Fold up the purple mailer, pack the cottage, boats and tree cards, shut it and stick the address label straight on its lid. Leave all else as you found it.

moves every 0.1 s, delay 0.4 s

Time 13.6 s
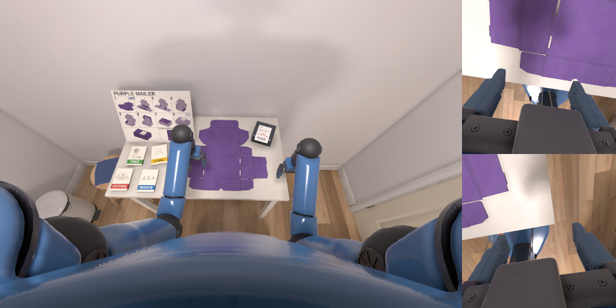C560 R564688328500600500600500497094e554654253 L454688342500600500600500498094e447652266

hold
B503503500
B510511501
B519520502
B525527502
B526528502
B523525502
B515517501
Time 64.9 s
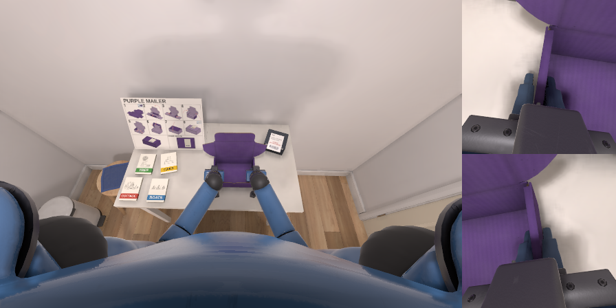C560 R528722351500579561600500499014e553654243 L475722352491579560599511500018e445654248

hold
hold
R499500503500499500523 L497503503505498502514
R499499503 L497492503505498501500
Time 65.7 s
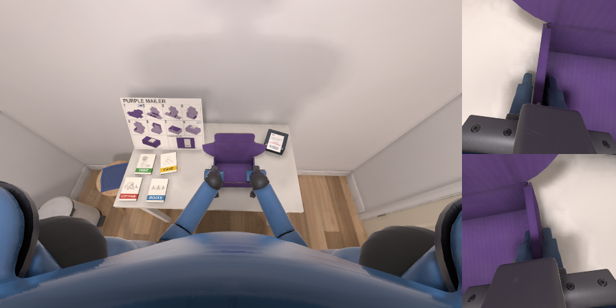C560 R528721351500579561600500500014e553654242 L475722351492580559599511498022e445654248

R502464500489501502500 L498463500490500497500
R506467500488500502500 L494467500488500498540
R517478491489500501500 L478483495491500500540
R529488480492500500500 L461499489494500502540
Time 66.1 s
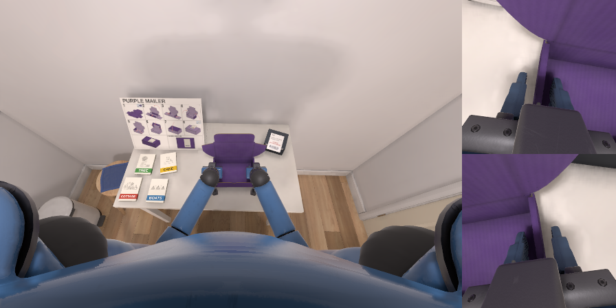C560 R528713351502581558600498500037e553654241 L475712351498582558600503500036e444654244

R533492474494500500500 L454505484495499502530
R533492472494500500500 L453504483496499502500
R533493474494500500500 L453505483496500502500
R531494477494501500500 L453505485495500502500
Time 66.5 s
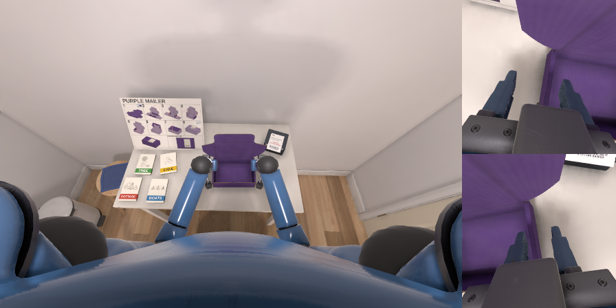C560 R534701347500590544600500500037e552654244 L468702348499589545600501500072e445654245

R520497487 L453506486495499503500
R507500497499500499500 L453506486495499503500
L453506486495500502500
R499500500 L453505485496500503500
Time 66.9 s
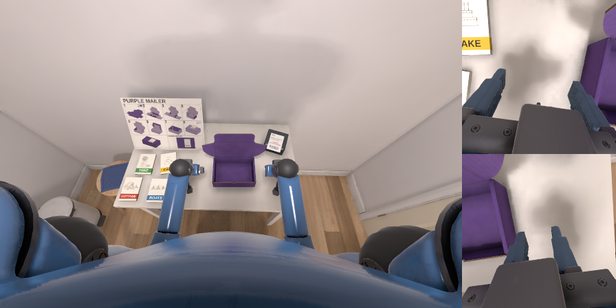C560 R549697336499593536600501500037e553654237 L447704342497592539600503500094e444654240

L453505485496499503500
L453505484495499503500
L453505485495499503500
L453505486495499502500
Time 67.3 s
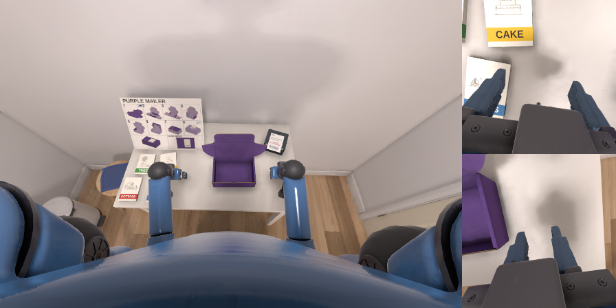C560 R552697334500594534600500500037e552654234 L426706335494594532600506500094e446654238

L453505486495500502500
L453505485495500503500
L453505485495499503500
L453505485496499503500
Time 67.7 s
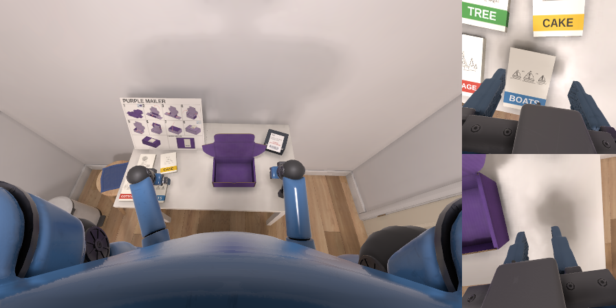C560 R552697334500594534600500500037e552654235 L405709328491596526600509500094e447654241

L453505485496500502500
L456504486495500502500
L473502492
L492501497
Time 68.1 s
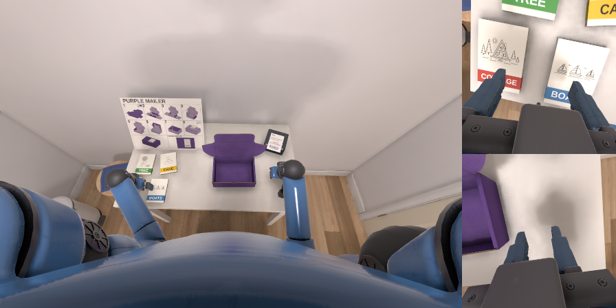C560 R552697334500594534600500500037e553654235 L384711321488597519599512500094e443654248

hold
L501499500
hold
hold
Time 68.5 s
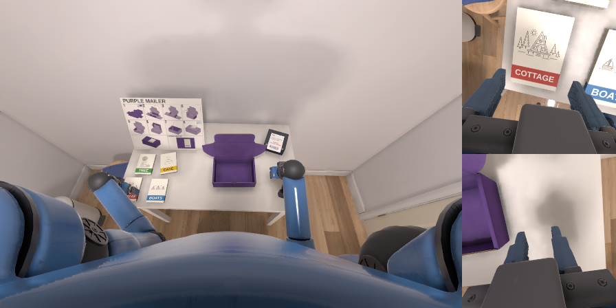C560 R552697334500594534600500500037e553654234 L370713316486598515599514499094e437654253

L496515516
L494528529
L495526523499500501500
L497517512
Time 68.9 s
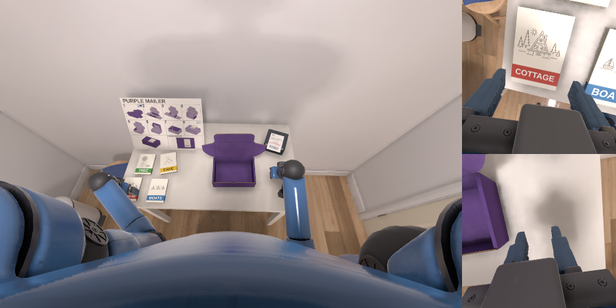C560 R552697334500594534600500500037e552654235 L369713316486598514599514499094e436654254

L497509504
L496503500501500498500
L496503499501499492500
L497505500500499488491
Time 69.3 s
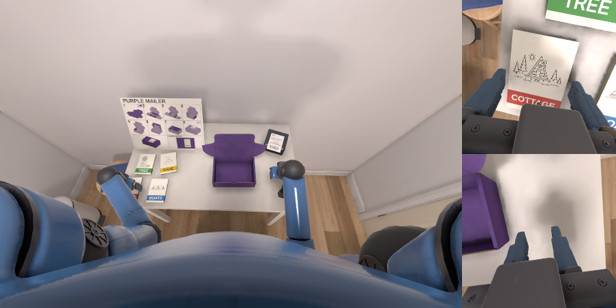C560 R552697334500594534600500500037e553654234 L368722325485598513599515499094e432652259

L499504501500500491500
L502502500500500495500
hold
hold
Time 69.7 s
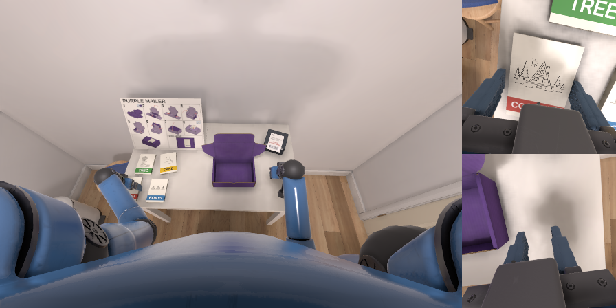C560 R552697334500594534600500500037e552654235 L365725326493599514600507500094e427651263

hold
L500500500500500500496
hold
hold
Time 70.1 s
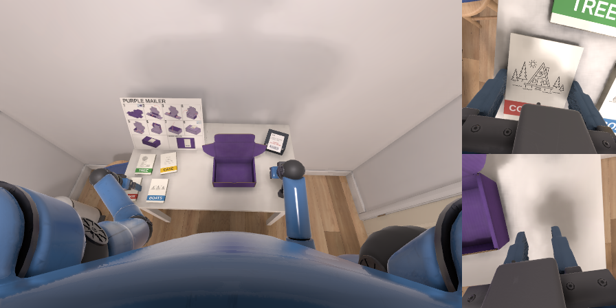C560 R552697334500594534600500500037e553654234 L366726325500599514600500500088e424650264

L503484501
L508471501
L522475503
L538485505
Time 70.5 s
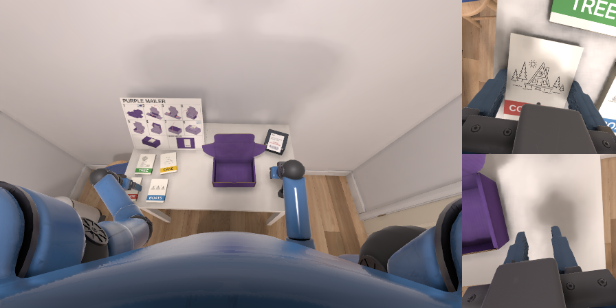C560 R552697334500594534600500500037e553654235 L366726326500599514600500500088e424650265

L547490507
L550492508
L550493508
L550493508
